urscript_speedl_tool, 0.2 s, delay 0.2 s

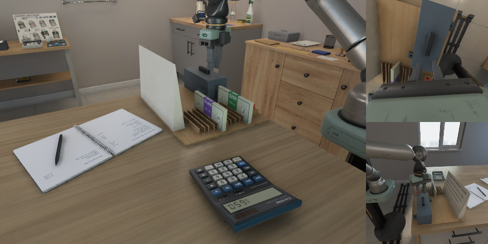R 102 229 804, -1 100 0, 69 1 73, 26. Base. Camera 350, -1 49 87, 100 1 0

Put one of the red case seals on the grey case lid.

speedl(in_tool([-0.100, -0.037, 0.027, 0.04, -0.01, -0.70]), a=5)
rq_move(194)
set_base([0.000, 0.000, 0.00])
